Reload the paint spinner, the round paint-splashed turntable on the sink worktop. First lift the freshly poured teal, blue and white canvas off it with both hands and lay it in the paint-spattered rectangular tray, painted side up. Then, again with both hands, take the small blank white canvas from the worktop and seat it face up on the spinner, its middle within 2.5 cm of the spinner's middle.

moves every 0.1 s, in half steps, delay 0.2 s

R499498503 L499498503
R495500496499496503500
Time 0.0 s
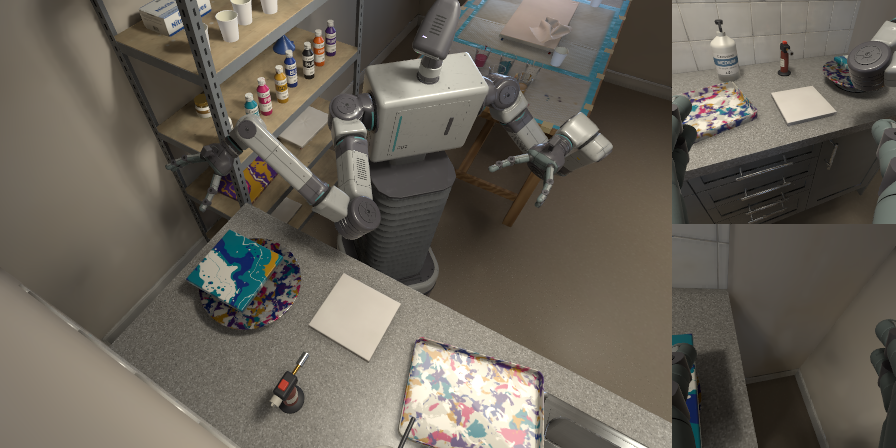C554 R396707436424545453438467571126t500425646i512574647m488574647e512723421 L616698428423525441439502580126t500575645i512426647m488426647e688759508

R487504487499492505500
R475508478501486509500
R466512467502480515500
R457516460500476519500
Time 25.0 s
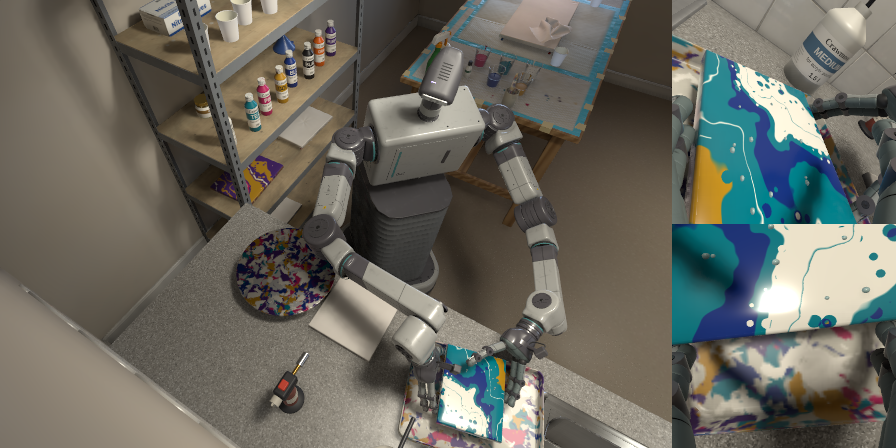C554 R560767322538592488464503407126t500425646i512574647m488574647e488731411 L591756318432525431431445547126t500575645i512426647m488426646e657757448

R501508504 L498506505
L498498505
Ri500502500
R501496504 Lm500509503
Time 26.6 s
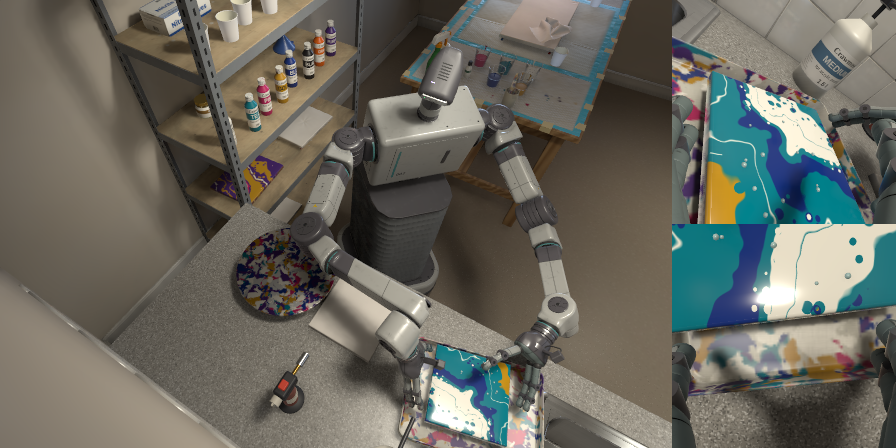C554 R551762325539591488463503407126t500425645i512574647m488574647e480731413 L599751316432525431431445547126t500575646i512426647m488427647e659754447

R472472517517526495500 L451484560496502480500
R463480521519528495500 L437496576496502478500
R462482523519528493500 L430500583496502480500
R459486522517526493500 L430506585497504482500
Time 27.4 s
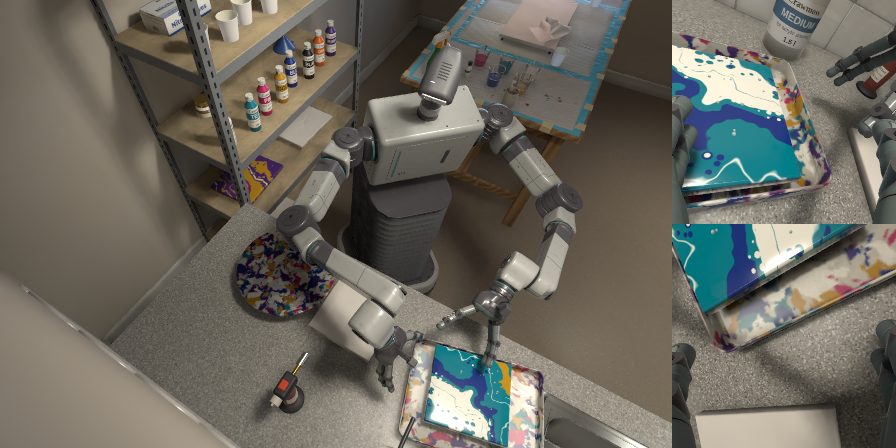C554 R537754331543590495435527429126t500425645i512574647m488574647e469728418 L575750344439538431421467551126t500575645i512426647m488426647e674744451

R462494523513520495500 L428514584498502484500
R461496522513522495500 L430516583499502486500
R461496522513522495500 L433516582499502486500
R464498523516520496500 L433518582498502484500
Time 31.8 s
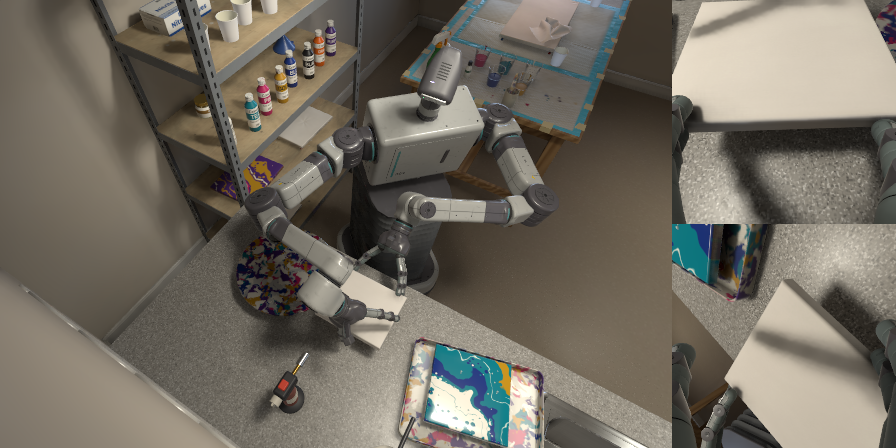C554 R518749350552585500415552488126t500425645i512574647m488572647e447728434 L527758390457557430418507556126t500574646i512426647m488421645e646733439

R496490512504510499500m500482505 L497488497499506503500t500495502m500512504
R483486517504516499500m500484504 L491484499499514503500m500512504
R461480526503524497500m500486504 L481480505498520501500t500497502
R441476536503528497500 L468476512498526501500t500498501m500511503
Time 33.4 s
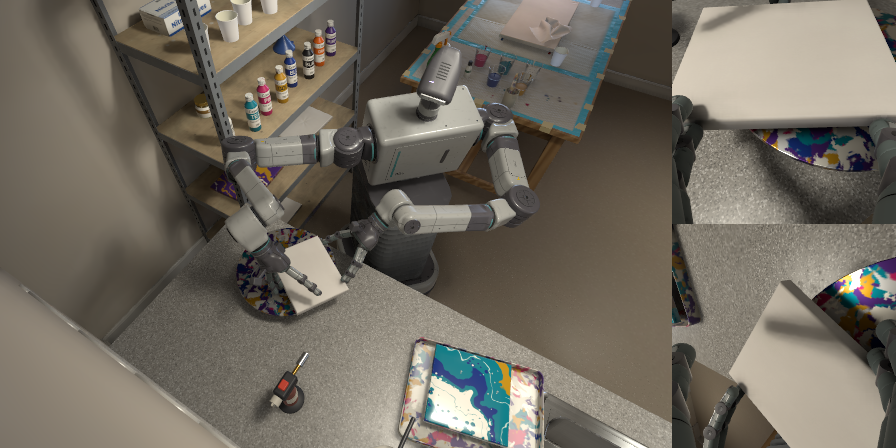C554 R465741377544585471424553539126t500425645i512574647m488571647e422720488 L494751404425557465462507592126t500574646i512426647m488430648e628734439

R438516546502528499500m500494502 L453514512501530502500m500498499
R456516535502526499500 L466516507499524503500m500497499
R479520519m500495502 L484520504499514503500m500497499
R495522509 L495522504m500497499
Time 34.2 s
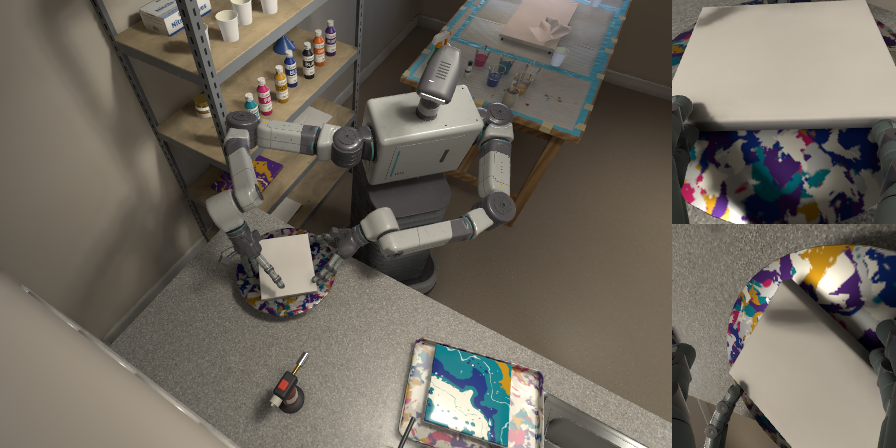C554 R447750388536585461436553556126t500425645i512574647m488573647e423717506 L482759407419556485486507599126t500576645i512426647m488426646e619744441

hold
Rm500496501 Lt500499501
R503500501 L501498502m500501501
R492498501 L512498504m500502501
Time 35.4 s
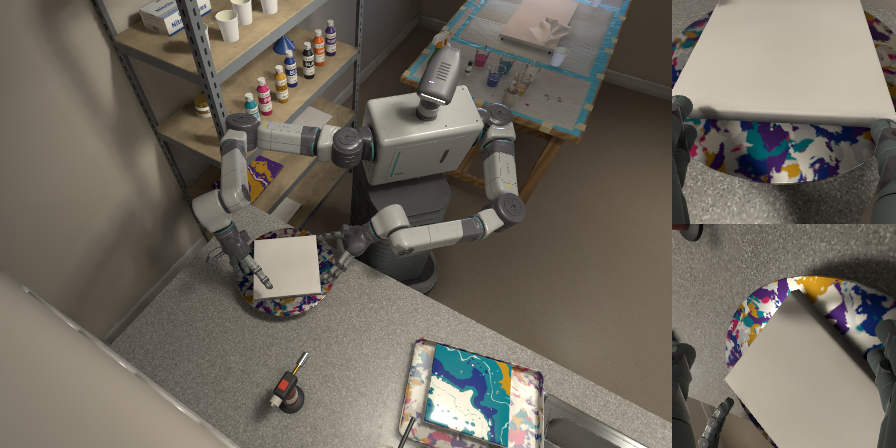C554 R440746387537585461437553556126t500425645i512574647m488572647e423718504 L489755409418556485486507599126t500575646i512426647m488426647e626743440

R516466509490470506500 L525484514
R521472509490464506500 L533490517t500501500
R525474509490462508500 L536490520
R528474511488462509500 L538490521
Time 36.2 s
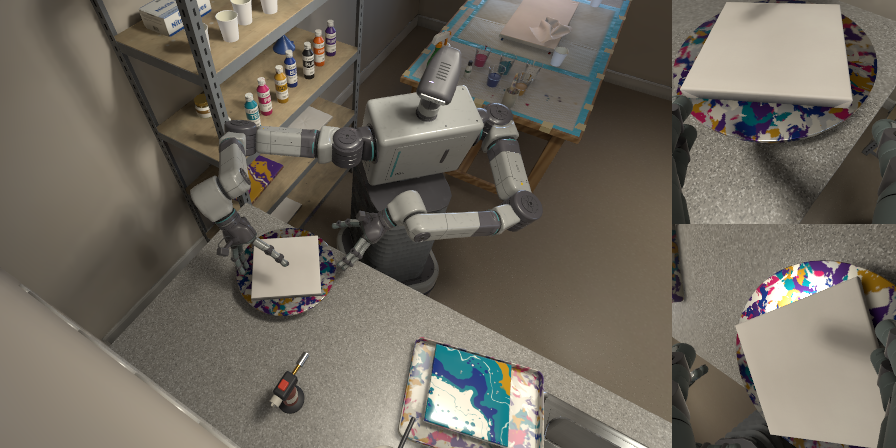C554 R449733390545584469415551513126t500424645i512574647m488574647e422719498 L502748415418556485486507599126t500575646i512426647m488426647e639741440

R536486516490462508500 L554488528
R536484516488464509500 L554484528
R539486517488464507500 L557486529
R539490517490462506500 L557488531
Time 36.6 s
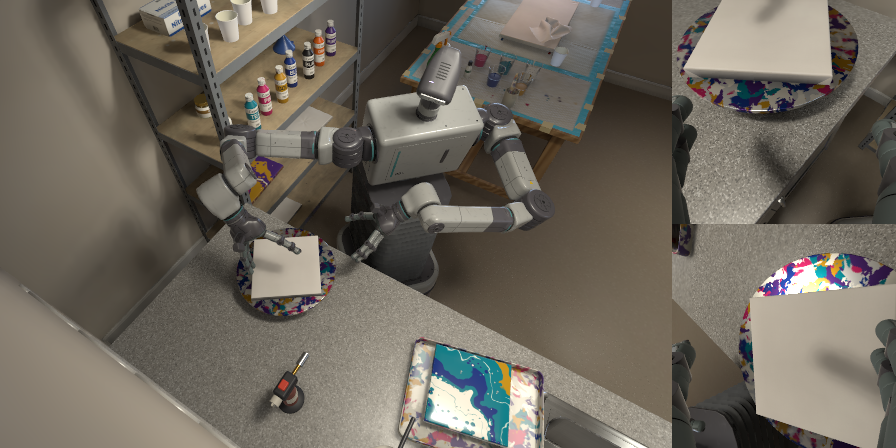C554 R456730393548584475412546486126t500424645i512574647m488574647e422721496 L513746421418556484486507599126t500575646i512426647m488426647e650741441

R541492516490462508500 L557486531
R543494516490464506500 L557486531
R541496518488464507500 L560486532
R541498518488462507500 L561486534
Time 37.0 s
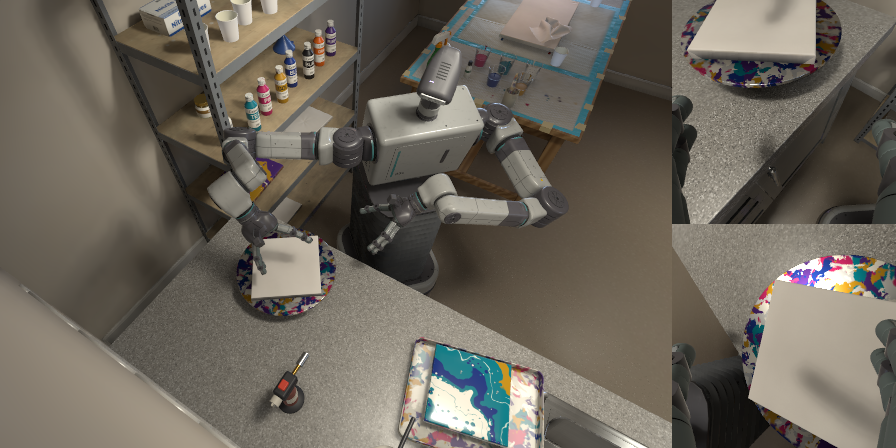C554 R464729396549585481417539459126t500424645i512574647m488574647e422721493 L525744427418556484486507599126t500575646i512426647m488426647e661741444

R541500518490462508500 L561486534
R543504517490462508500 L560486532
R541506516490464506500 L559488531
R541510516490464506500 L559486531
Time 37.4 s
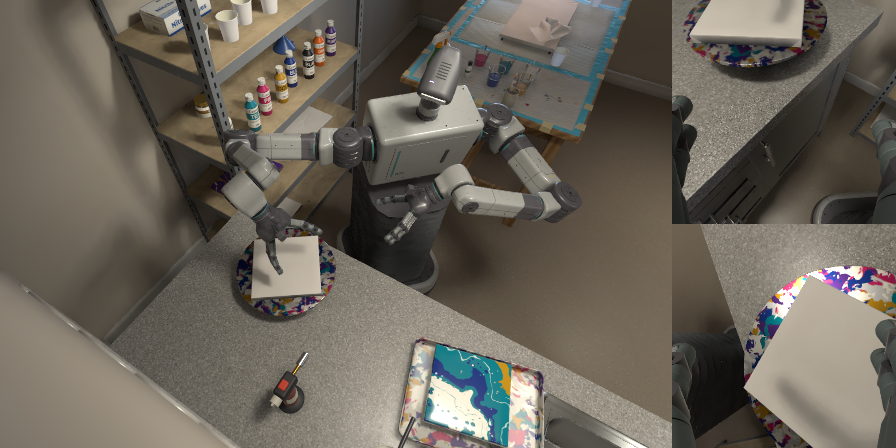C554 R472730399549586487428532438126t500424645i512574647m488574647e422721491 L536742433418556484486507599126t500575646i512426647m488426647e670742448

R541512518488464509500 L558488533
R541514518488462509500 L557488531
R539516517490464506500 L555490530
R538520515490464506500 L552490529
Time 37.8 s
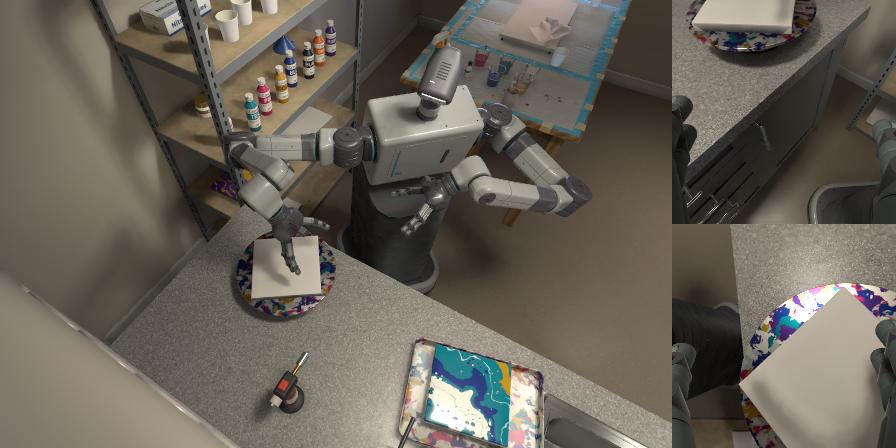C554 R481733402546588494449521417126t500424645i512574647m488574647e422721488 L549739439418556485486507599126t500575646i512426647m488426647e683742457

R538524515490462506500 L552490529
R536524514490464506500 L549490526
R533528513488464509500 L549492526
R531532514488464509500 L544494526
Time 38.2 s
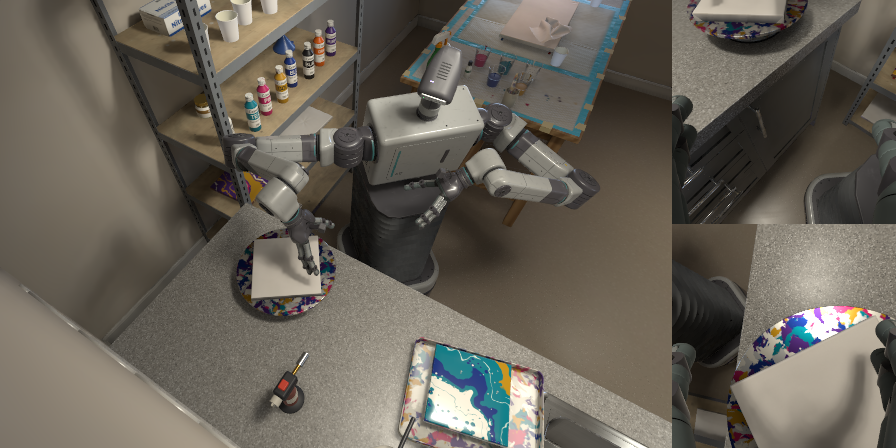C554 R488739405543590499472512405126t500424645i512574647m488574647e422721485 L560738445418556484486507599126t500575646i512426647m488426647e693743465

R529534514490464506500e502508482 L541494523
R529538512490462506500 L538494521
R525538509488464507500 L533496519
R521540509490468508500 L527498515
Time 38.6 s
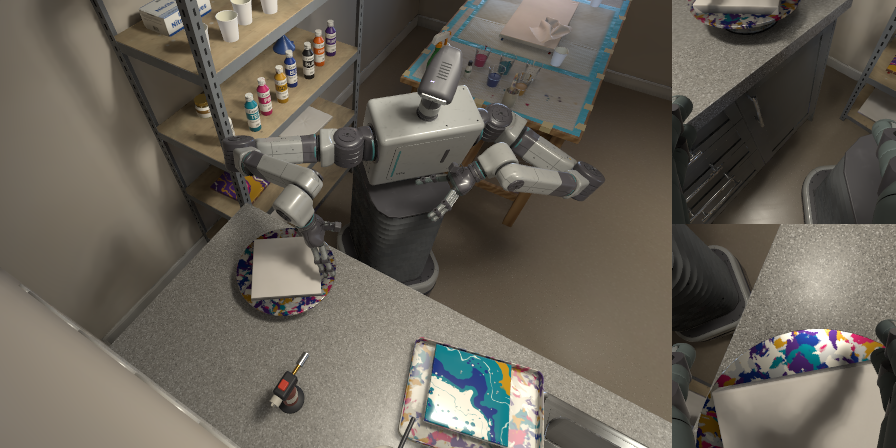C554 R494746407538593502498503400126t500424645i512574647m488574647e422722483 L569737449418556485486507599126t500575646i512426647m488426647e700744474

R516534509491474506500 L522498513
R512526508495480504500 L514498509
R507518506494486502500 L509498507
L506498504
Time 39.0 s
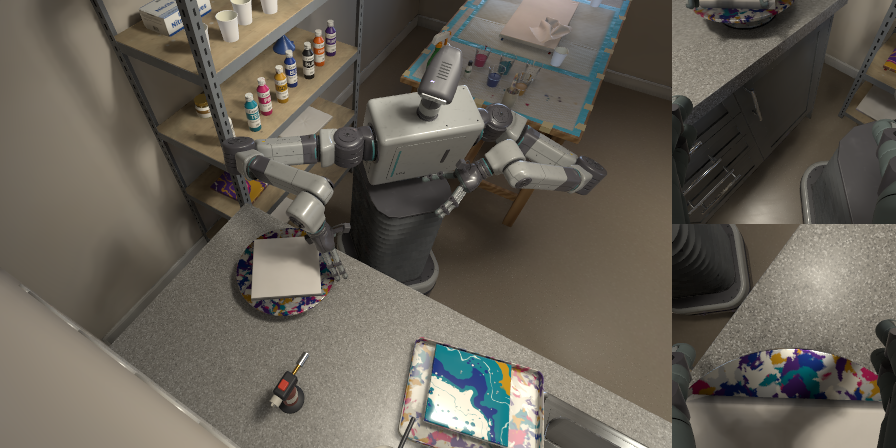C554 R498754409533594504518498402126t500424645i512574647m488574647e423722482 L573737451418556485486507599126t500575646i512426647m488426647e703745480

hold
hold
hold
R501514502
R501532502
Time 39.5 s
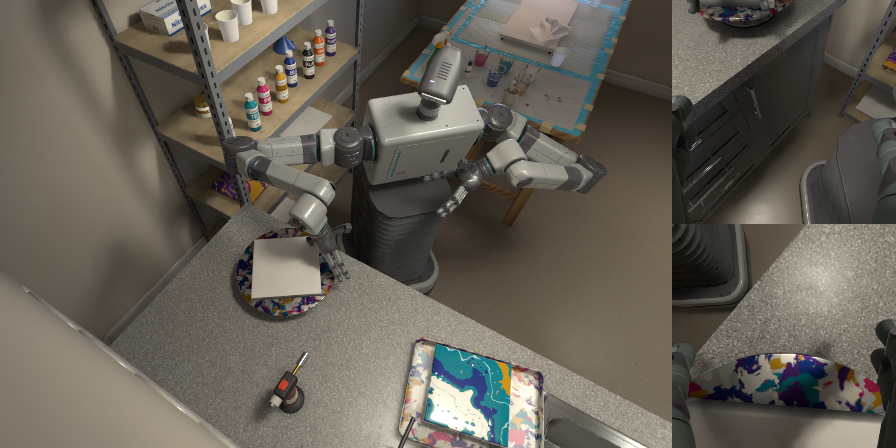C554 R498756409533594504521496402126t500424645i512574647m488574647e423722482 L574737452418556485486507599126t500575646i512426647m488426647e704745480

R499542503
R496542501
R486530501
R476514499
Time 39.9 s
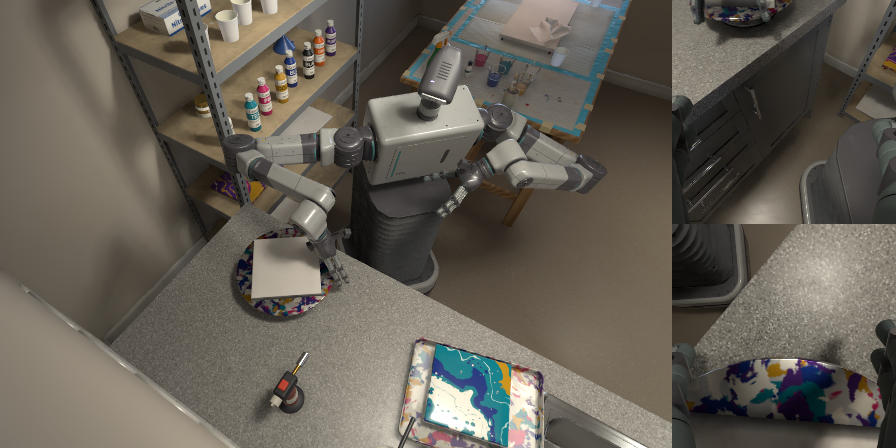C554 R497764409533594504521497402126t500424645i512574647m488574647e422722484 L574737452418556485486507599126t500575646i512426647m488426647e704745480

R465502492
R454500486501500502500t500501500m500499500
R438500479
R432502475t500503501
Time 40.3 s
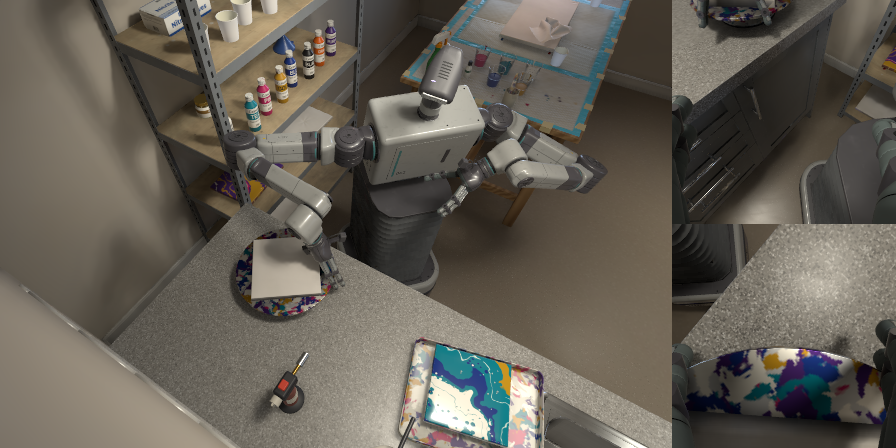C554 R492766407532595504521497402126t500423644i512574647m488576646e422721486 L575737452418556485486507599126t500575646i512426647m488426647e704745481

R432500475m500497501 L496498501
R436500478t500503502e499506503 L499496503
R438500479t500504502m500497501e499510498
R443500480e500502496
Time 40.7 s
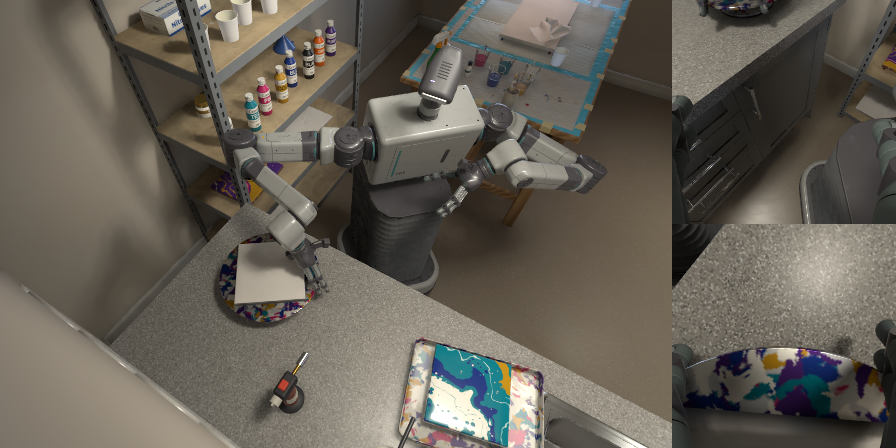C554 R480766402532595504520497402126t500423645i512574647m488575646e422721488 L574737452418556485486507599126t500575646i512426647m488426647e704745480

R450502483t500505502m500497501e500500496
R461502487m500496502 Le500496500
R476500492t500505502
Rt500505502
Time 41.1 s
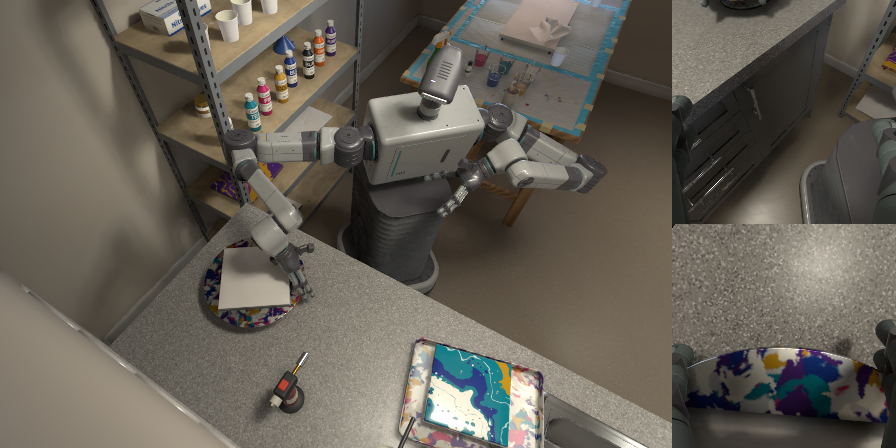C554 R471766399532595504520497402126t500424645i512574647m488575646e422722488 L575737452418556485486507599126t500575646i512426647m488426647e704744480

Rt500505502
Rt500505502m500495502
L498498501
Rt500505502m500494502
L496498501
L496498501
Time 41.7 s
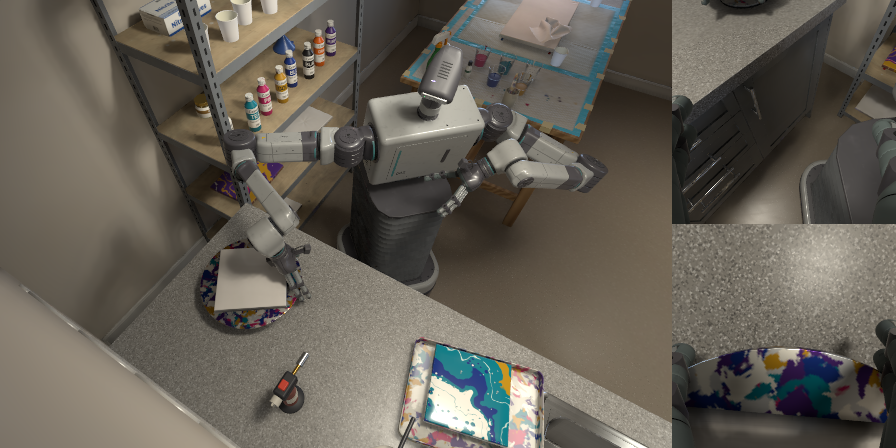C554 R470766399532595504520497402126t500424645i512574647m488575646e422722488 L574737452418556485486507599126t500575646i512426647m488426647e704744481

hold
L498498501
Rm500494503
hold
R498502501t500506503
R503502501
R510498503
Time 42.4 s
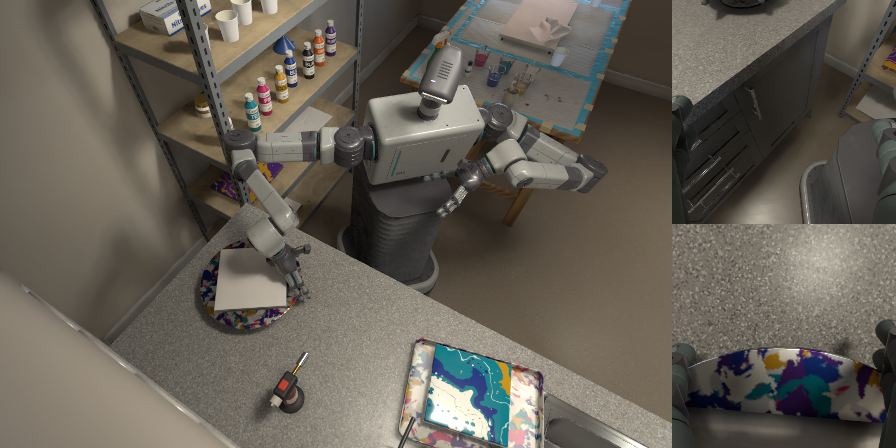C554 R470766399532595504520497402126t500425645i512574647m488575647e422722488 L574737452418556485486507599126t500575646i512426647m488426647e704744480

R517492504t500505502
R517474504
R512450504t500499499m500501499
R515436511t500496498m500504498
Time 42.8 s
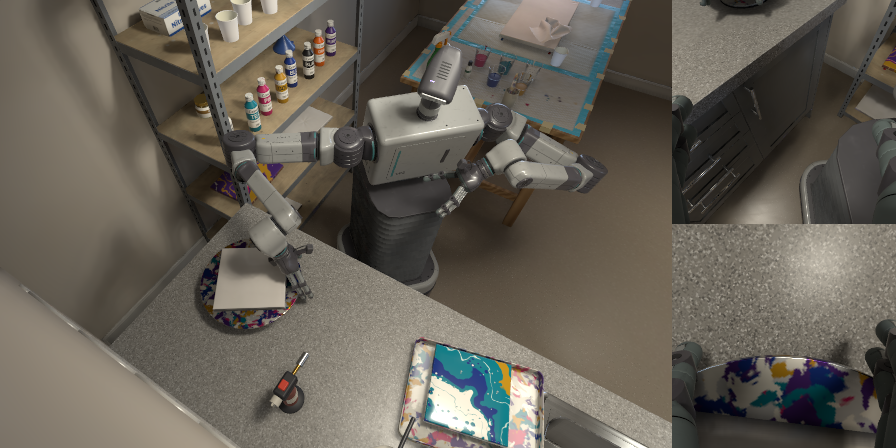C554 R472764399532595504521497402125t500430648i512574647m488569649e422722487 L574737451418556485486507599126t500575646i512426647m488426647e704744480

R525438525t500495498 L501498504
R539442539
R550442551m500502499
R560442560
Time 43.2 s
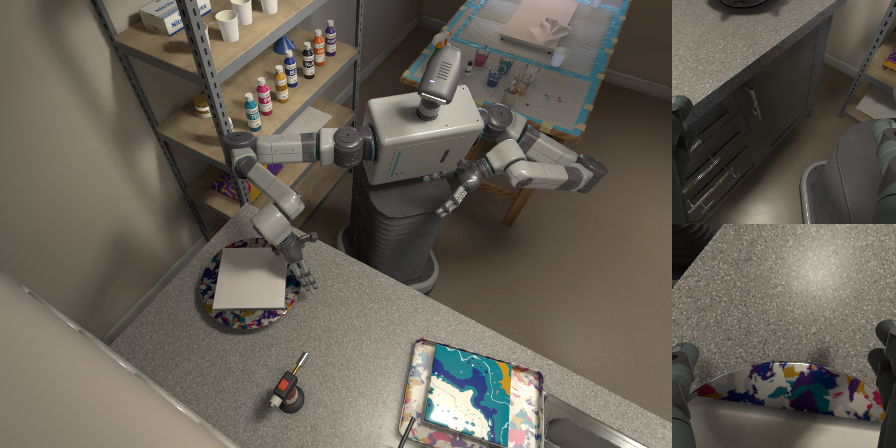C554 R477752403532595504521497402126t500426646i512574647m488573647e422722487 L574737452418556485486507599126t500575646i512426647m488426647e704744480

R562446564
R557452559e500508494
R551460553
R543470543
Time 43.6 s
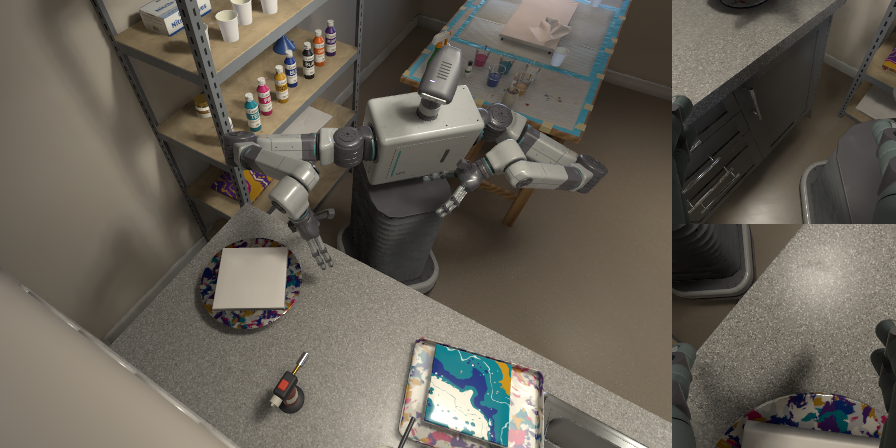C554 R489741415532595503521497402126t500425646i512574647m488574646e422722488 L574737452418556485486507599126t500575646i512426647m488426647e704744480

R531484531
R521492520
hold
hold
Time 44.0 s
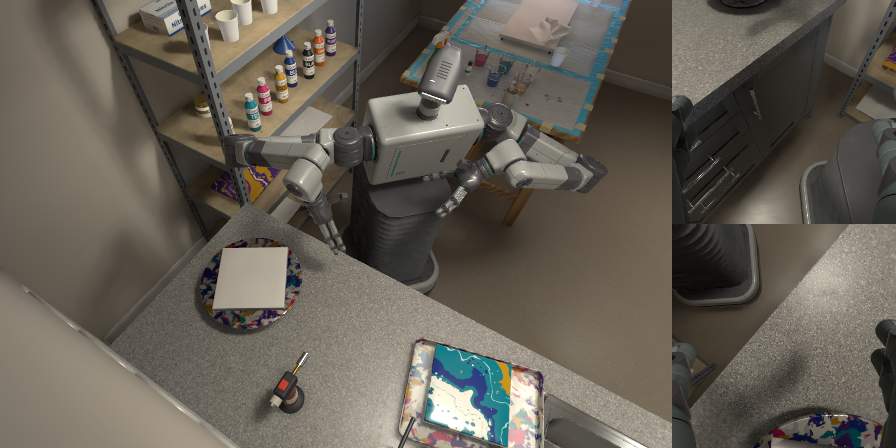C554 R496738422532595504521497402126t500425646i512574647m488574646e422722488 L574737452418556485486507599126t500575646i512426647m488426647e704744480

R501496502
hold
hold
L503498503
L506498504
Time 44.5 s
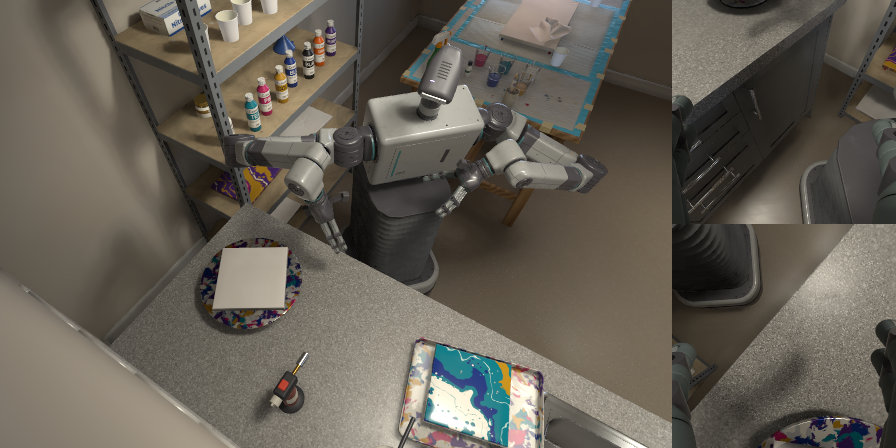C554 R496737422532595504521497402126t500425646i512574647m488574646e422722487 L573737452418556485486507599126t500575646i512426647m488426647e704744480

hold
hold
hold
hold
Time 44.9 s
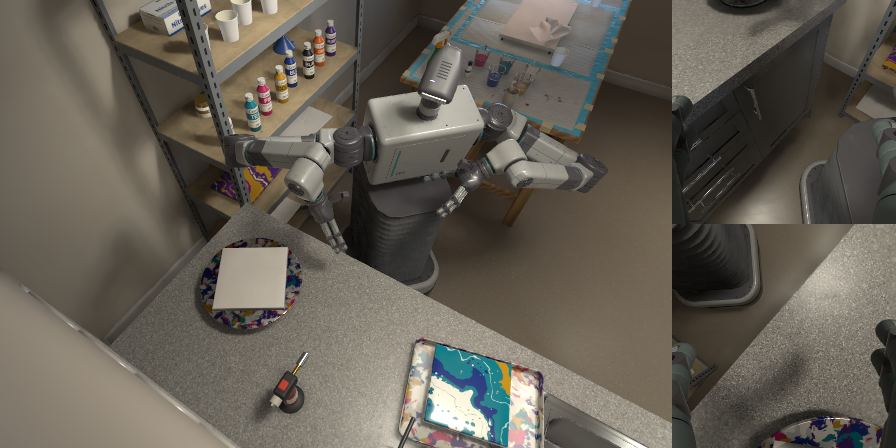C554 R496737422532595504521497402126t500425646i512574647m488574646e422722487 L574737452418556485486507599126t500575646i512426647m488426647e704744481

hold
hold
hold
hold
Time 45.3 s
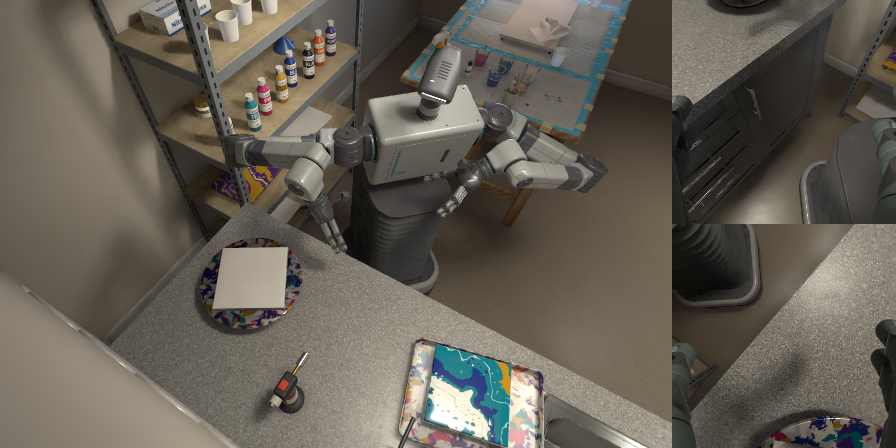C554 R496737422532595504521497402126t500425646i512574647m488574646e422722487 L574737452418556485486507599126t500575646i512426647m488426647e704744481

hold
hold
hold
hold
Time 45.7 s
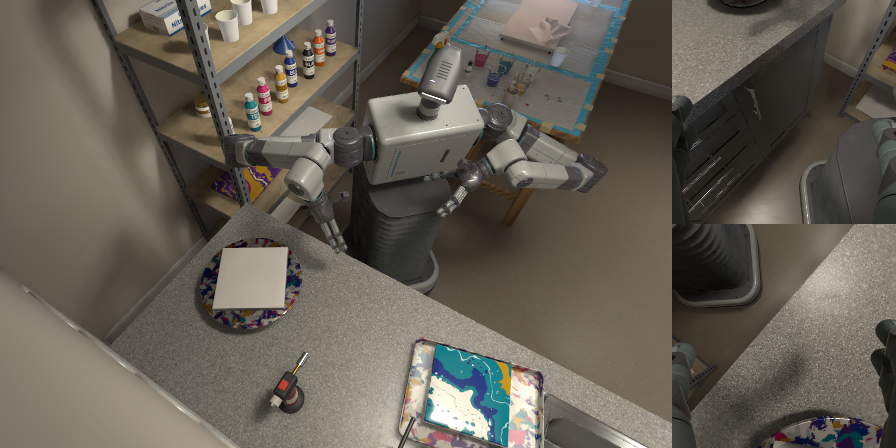C554 R496737422532595504521497402126t500425646i512574647m488574646e422722487 L574737452418556485486507599126t500575646i512426647m488426647e704744481

done
